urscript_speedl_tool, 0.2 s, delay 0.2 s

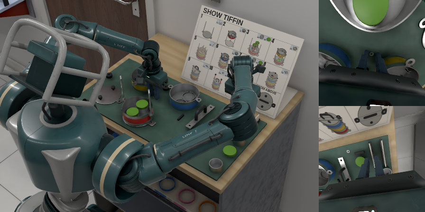R 227 1089 1151, 10 99 12, 77 0 -63, 16. L -86 1157 1317, 0 100 1, -77 0 64, 21. Base. Camera 1177, -4 68 73, 100 6 0

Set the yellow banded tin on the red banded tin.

speedl(in_tool([0.000, 0.000, 0.000, 0.00, 0.00, 0.00]), a=5) # right
rq_move(219) # right
speedl(in_tool([0.000, 0.001, -0.089, 0.00, 0.00, 0.00]), a=5) # left
rq_move(205) # left
set_base([0.000, 0.000, 0.00])
